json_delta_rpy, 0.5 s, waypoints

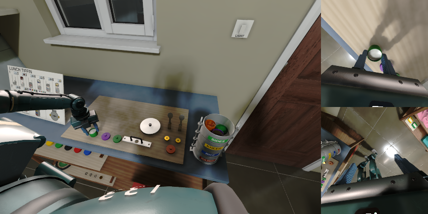R 281 -381 380, 0 1 -100, -48 -88 -1, 110. L 348 539 43, 1 0 -100, 79 -61 0, 41. Base. Head 23 43. Camera 106 32 614, 67 29 -68, 39 -92 0

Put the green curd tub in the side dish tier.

{"left": {"position": {"x": -0.3, "y": -1.2, "z": 62.5}, "grip": 0.28}, "head": {"pan": -0.2, "tilt": 0.0}}
